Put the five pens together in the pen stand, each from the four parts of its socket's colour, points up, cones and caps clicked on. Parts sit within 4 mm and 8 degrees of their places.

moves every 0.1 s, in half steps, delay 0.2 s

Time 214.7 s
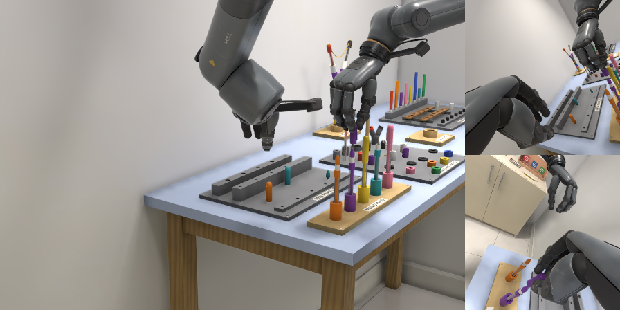C515 R559573564498600497415497447007t517533623i524557624m506556625r487541563e663500594 L512568524510586550508550414014t517468624i525438624m506438625r486437621e518479417

R502508499508500506500
R502512499
R501516502
R500520500
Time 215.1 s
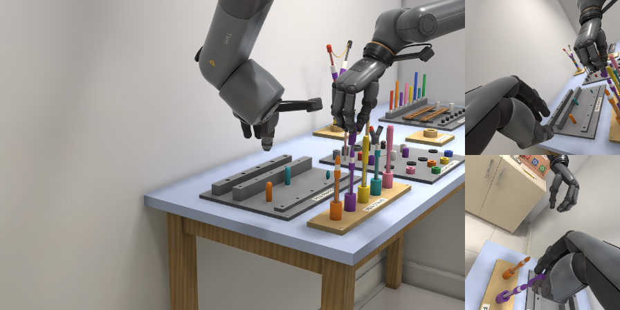C515 R559575564493600503416496447007t517533623i524557624m506556624r487541563e665502592 L512568523510586550508550414014t517468624i525438624m506438625r486437621e518479417

R500524500
R500524500
R500520500
R500516500
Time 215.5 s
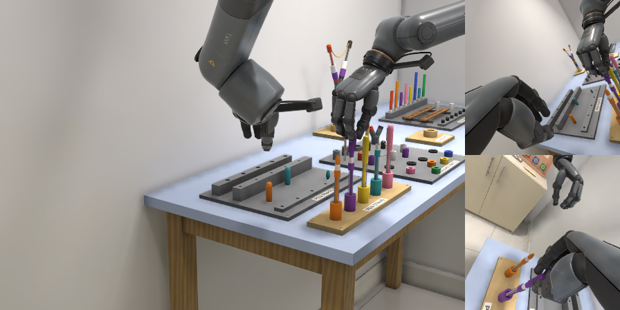C515 R559580564493600503416496447007t517533623i524557624m506556624r487541563e664504591 L512568524510586550508550414014t517468624i525438624m506438625r486437621e518479417

R500514500
R500514500
R500508500
hold
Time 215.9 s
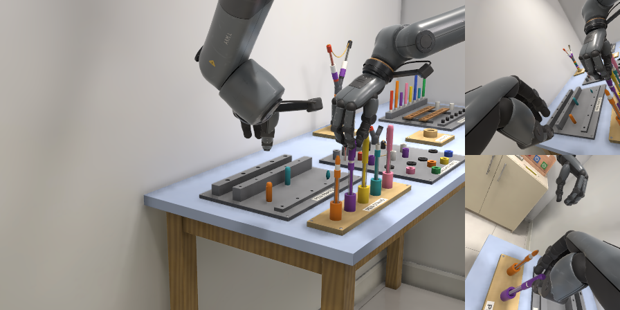C515 R559583564493600503416496447007t517533623i524557624m506556624r487541563e664505590 L512568523510586550508550414014t517468624i525438624m506438625r486437621e518479417

hold
R503504501t500506498i500498499m500497498
R503506501t501512496i500495498m500494497r500500498
R503508501t502518494i499492497m500491496r500500497
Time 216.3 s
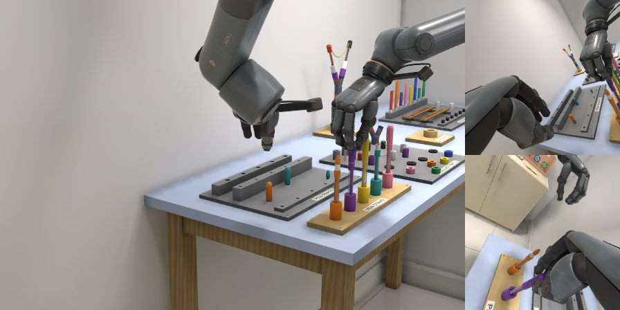C515 R559584564493600503416496447006t516534623i524557624m506556624r487541563e664505590 L512568523510586550508550414014t517468624i525438624m506438625r486437621e518479417

R503512501t502520493i499490497m500490496
R504518501t503523491i499489496m500488494r500500497
R505522503t503525489i499487495m500487493
R506526505t504528487i499486494m500485492r500501497
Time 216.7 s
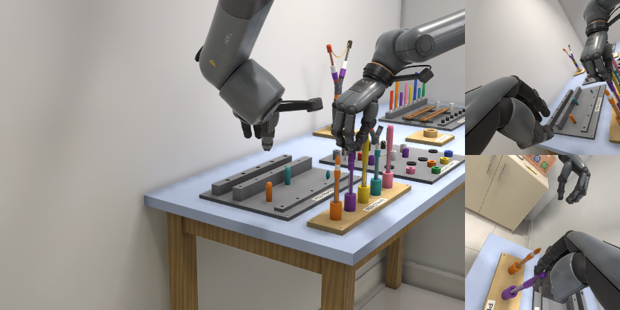C515 R560585564492600503416495446002t517537623i524555624m506555624r487541560e664505590 L512568523510586550508550414014t517468624i525438624m506438625r486437621e518479417

R508528504501500497500t504531485i499484493m500484491
R509528503t504531485m500484492
Rr500501499
hold
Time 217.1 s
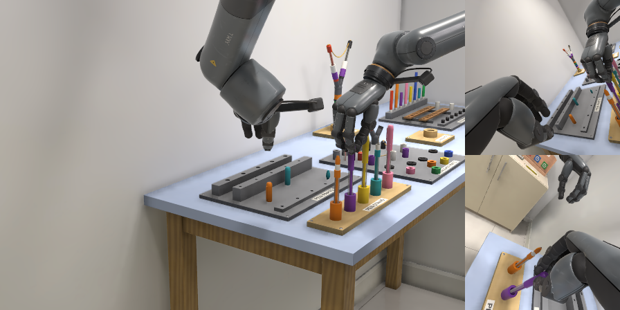C515 R560585564491600504416495446001t517538622i524555624m506555623r486542557e664506589 L513568523510586551508550414014t517468624i525438624m506438625r486437621e518479417

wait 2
R503516501t503525489i499487495m500487494
R500504500t503519492i499490496m500490495
R498494501t502516494i499492497m500491496
R498488501t502513495i499493497m500492496
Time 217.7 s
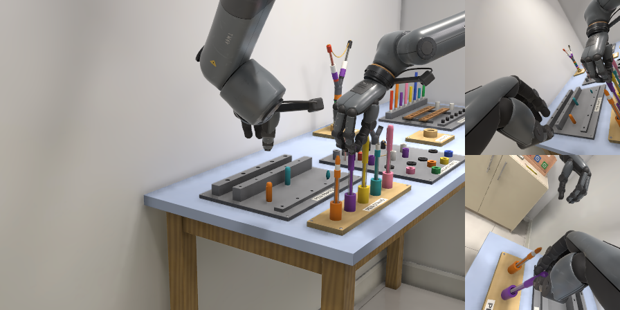C515 R560585564492600504416495446001t517538622i524556624m506555624r486543556e664506590 L513568523510586550508550414014t517468624i525438624m506438625r486437621e518479417

Rt501512496i499494497m500494497
Rt501510497i500494498
R501498497t500509497m500495498
Ri500495498
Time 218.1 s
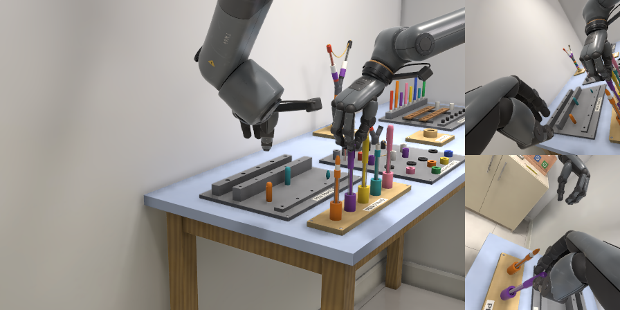C515 R559584564493600504416496446003t517537622i524556624m506555624r486543556e664505590 L512568524510586550508550414014t517468624i525438624m506438625r486437621e518479417

Rt500509497i500495498
hold
Rt500508498i500496499m500495498
Rt500507498m500496498
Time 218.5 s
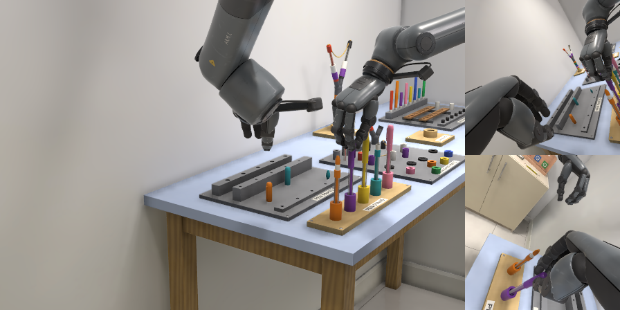C515 R559583564493600504416496446003t517536623i524556624m506556624r486543556e664505590 L512568524510586550508550414014t517468624i525438624m506438625r486437621e518479417

R500504500t500503499i500498499m500498499
R501510502t500500499i500500499m500501500
R501512502t500499500i500501500
Rt500499500i500502500m500502500
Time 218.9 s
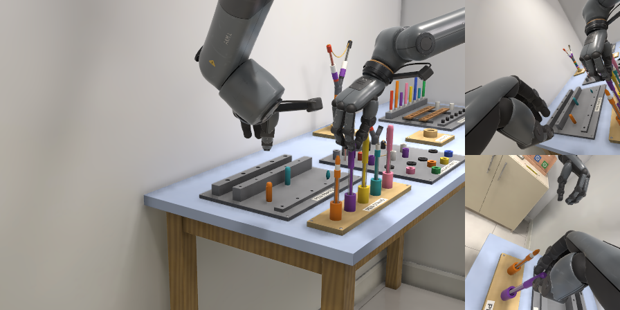C515 R559584564493600504416496446004t517535623i524557624m506556624r486543556e664505590 L512568523510586550508550414014t517468624i525438624m506438625r486437621e518479417

Rt500498500i500503500m500503500
R500502500t500496500i500504500m500505500
R500500500t500493500i501509500m500510500r500498504
Rt500494501i501507501r500497506
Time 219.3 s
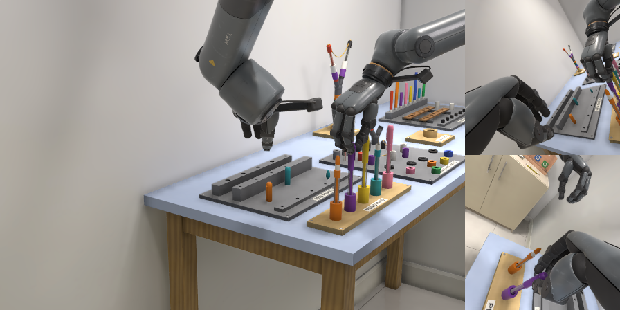C515 R559585564493600504416496446009t517534623i525559624m506558624r486543556e663506590 L512568523510586550508550414014t517468624i525438624m506438625r486437621e518479417

Rm500505501r500498508
hold
Rr500500504
R500486500m500499500
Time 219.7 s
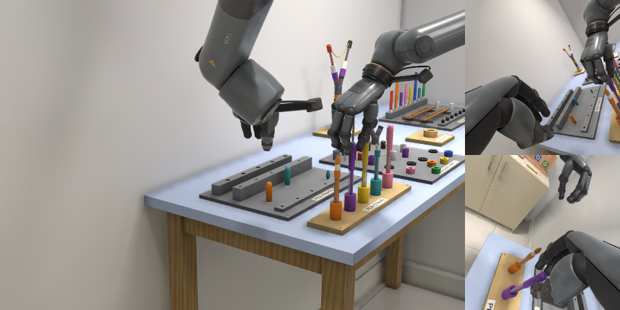C515 R559585564493600504416496446024t517527624i525567625m506567625r487540563e663506590 L512568524510586550508550414014t517468624i525438624m506438625r486437621e518479417

R500466500
R501460508500504500500r500500501
R499464517499508498500t500502500i500498500m500498500
R496478539497514499500t500503499m500498499
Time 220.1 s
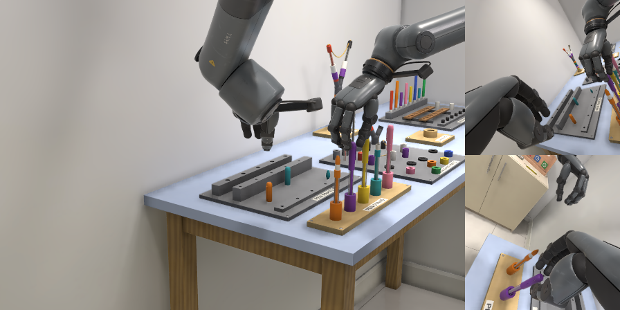C515 R559580564493600504415496447023t517527624i525567625m506567625r487540566e665503591 L512568524510586550508550414014t517468624i525438624m506438625r486437621e518479417

R495496563497520499500t500501500m500499500
R492512582497526499500t500502500i500498500m500498500
R492520593497530497500t500505499i500497499m500497499r500500499
R492528595497532497500t500501500i500499500m500499500r500500501
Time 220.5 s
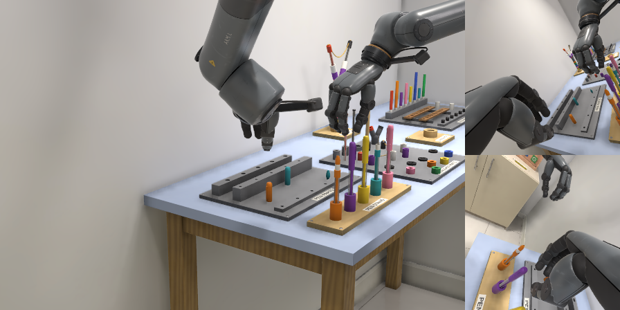C515 R559577575495600503409496458020t517529623i525565625m506565625r487540567e666501592 L512568523510586550508550414014t517468624i525438624m506438625r486437621e518479417

R492532595499532498500r500500501
R494536592499532498500
R492540588497532497500m500501500
R493550584499530498500r500500499
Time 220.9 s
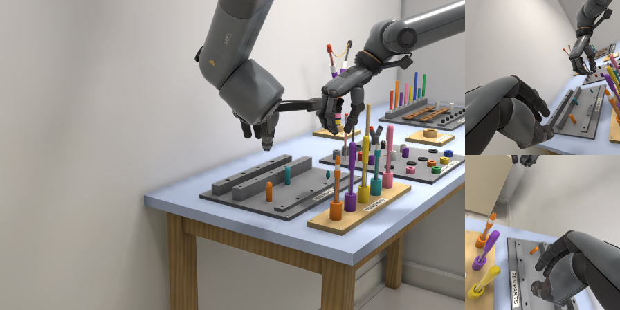C515 R557583596497600502402498481017t517531623i525564625m506563625r487540567e663503592 L512568524510586550508550414014t517468624i525438624m506438625r486437621e518479417

R493558576499528498500
R497560556499522498500
R497558537499516498500
R500548519500512500500
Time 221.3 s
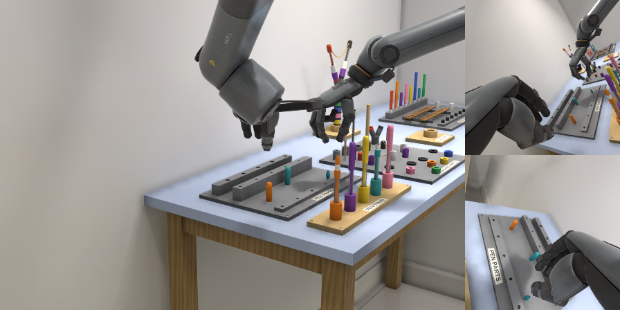C515 R556595613500600500400500503017t517530623i525564625m506564624r487540567e656509590 L512568524510586550508550414014t517468624i525438624m506438625r486437621e518479417

R500534506502508499500
R501520502502504499500
R500508500
hold
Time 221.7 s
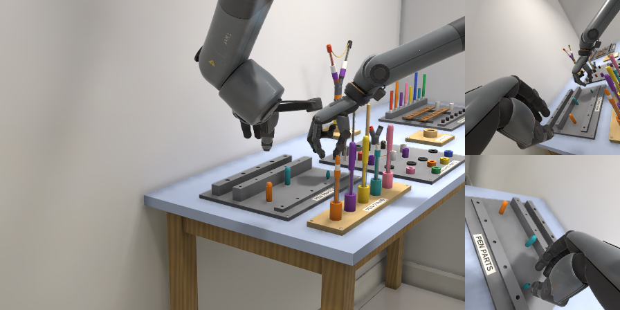C515 R556604617501600500401501511017t517530623i525564625m506564624r487540566e651513587 L512568523510586550508550414014t517468624i525438624m506438625r486437621e518479417

hold
R500512500
R500524500
R500530500500502500500
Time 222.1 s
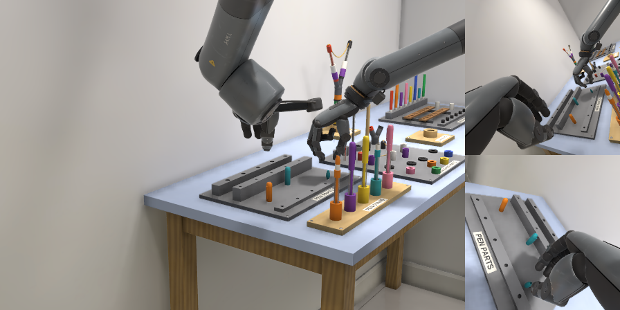C515 R556605617500600500401500511017t517530623i525564625m506564624r487540566e651513586 L512568524510586550508550414014t517468624i525438624m506438625r486437621e518479417

R500530500t500502500i500496500m500497500
R502530499500500500500t500504500i499494500m500495500
R500526500t500504500i499494500m500495500
R500516500t500504500i499494500m500495500
